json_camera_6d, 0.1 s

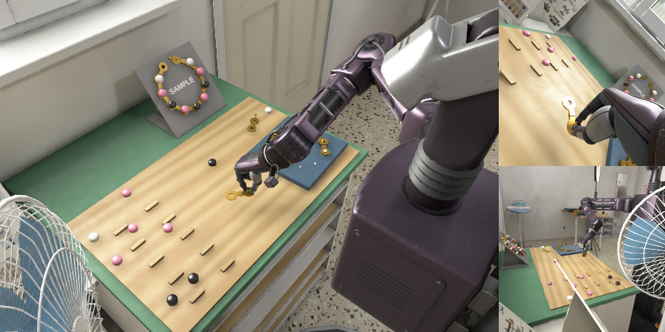R -3 53 956, 0 70 71, -87 -35 35, 0, tips 13 29 104, 14 46 106, 5 38 52, -9 36 47, -18 35 43. Base. Camera 793, 0 -70 -71
{"arm": {"position": [-0.003, 0.053, 0.956], "rotation": [-0.493, 0.617, -0.613, -0.870, -0.353, 0.345], "gripper": 0.000, "thumb": [0.013, 0.029, 0.104], "index": [0.014, 0.046, 0.106], "middle": [0.005, 0.038, 0.052], "ring": [-0.009, 0.036, 0.047], "little": [-0.018, 0.035, 0.043]}, "base": [0.000, 0.000, 0.000]}

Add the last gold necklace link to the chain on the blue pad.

{"arm": {"position": [0.038, 0.027, 0.980], "rotation": [-0.637, 0.555, -0.535, -0.771, -0.453, 0.447], "gripper": 0.000, "thumb": [0.014, 0.039, 0.101], "index": [0.015, 0.035, 0.101], "middle": [0.005, 0.038, 0.052], "ring": [-0.009, 0.036, 0.047], "little": [-0.018, 0.035, 0.043]}, "base": [0.000, 0.000, 0.000]}
